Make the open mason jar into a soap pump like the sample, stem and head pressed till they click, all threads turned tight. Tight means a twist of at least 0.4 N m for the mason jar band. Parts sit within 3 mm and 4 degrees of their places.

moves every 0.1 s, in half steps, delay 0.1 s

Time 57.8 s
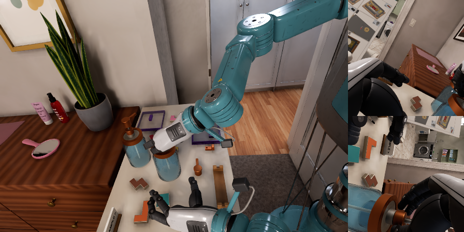C536 R479592344462567564414500449032t515523624i524570625m506571625e554541387 L486604313466531589593500536090t515506624i524404627m507399625e587579245

Rt500497500
R500500500497500497500m500501500
R499498502486500491500
R498496506475500486500
R496496505470500482500
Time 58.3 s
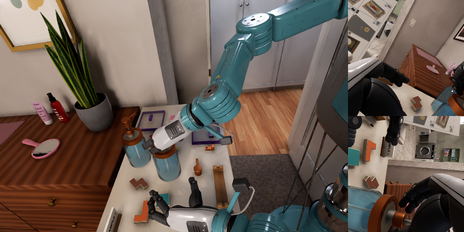C536 R479592344466575557414500449038t515520624i524573625m506573625e553540390 L486604312466531589593500536090t515506624i524404627m507399625e587579245

R496496505469500480500
R498496506467500479500
R498494506466500481500
R498496508468500482500
R496498507468500482500t500503500i500499500m500498500
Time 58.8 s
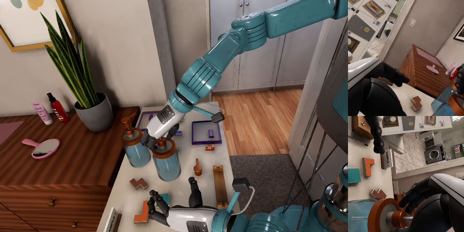C536 R479592344481593532414500449038t515520624i524573625m506573625e553540399 L486604313466531589593500536090t515506624i524404627m507399625e587579245

R496498507468500482500t500508500i500493500m500492500
R496496505468500482500t500512500i500489500m500489500
R498498508469500480500t500502500i500498500m500499500
R498498506470500482500t501511497i499496499m500496498
R497498503480500490500t503524492i498492497m500491496
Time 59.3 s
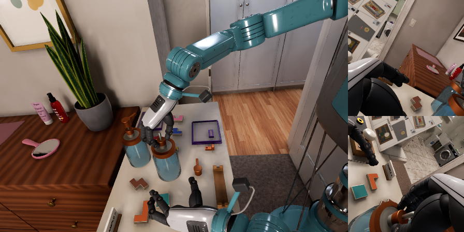C536 R479591345497600506414500449024t515527624i524566625m506566625e554542404 L486604313466531589593500536090t515506624i524404627m507399625e587579245

Rt505539483i497481494m499481492
Rt505537482i497480493m499481492
Rt504536482
R500506500i497480492m499481491
R500512500
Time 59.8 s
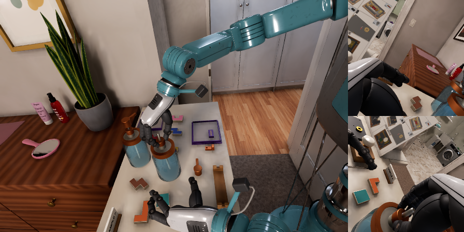C536 R479591345500600500414500448016t516533623i523564625m505564624e554543405 L486604313466531589593500536090t515506624i524404627m507399625e587579245

R500516500
R500522500
R499526502
R499530502e501504498
R499532502t505537480i498481493m502483492
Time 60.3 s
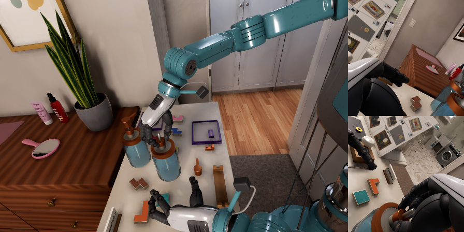C536 R479592345498600499414498448016t516532623i523564624m504563623e554543405 L486604313466531589593500536090t515506624i524404627m507399625e587579245

R499534502
hold
R500532500
hold
hold
R502518501t503536483i497483494m498484493
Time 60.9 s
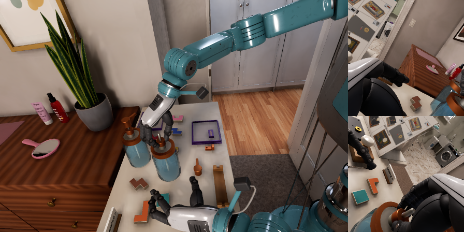C536 R478592345498600499414498449017t517531623i524563624m507563624e554543405 L486604313466531589593500536090t515506624i524404627m507399625e587579245

R502506501t502530487i498486496m499487495
R501500498t502527490i498488497m499488496
R500496500t502524491i499489497m500490496
R500496500t502522493i498490497
Rt502520493m500491496
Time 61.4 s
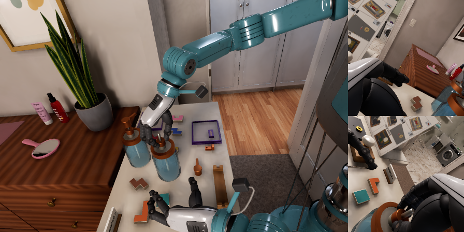C536 R479591345500600500414500448017t516532624i524564625m506563624e554542405 L486604312466531589593500536090t515506624i524404627m507399625e587579245

Rt501519493i498491497
Rt501519493m500492497
Rt501518494
hold
R502496501
Ri499492498
R500496500t501518494m500493497
hold
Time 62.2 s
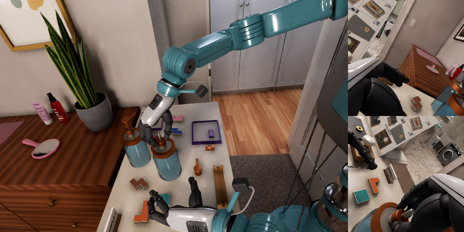C536 R479591345500600500414500448018t516531624i524564625m506563624e554542405 L486604312466531589593500536090t515506624i524404627m507399625e587579245

Rt501517494
hold
hold
R500500500
Rt501508498i499496499m500496499
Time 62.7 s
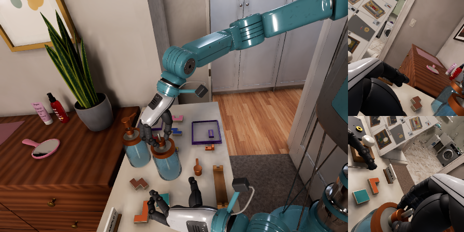C536 R479591345500600500414500448018t516531624i524564625m506564625e554542405 L486604313466531589593500536090t515506624i524404627m507399625e587579245

Rt501500500i500500501m500499500
Rt500499500i500501500m500501500
Rt500499500i500502500m500502500
Rt500499500i500503500m500503500
Rt500498500i500503500m500503500
Rt499492500i500506500m500507500
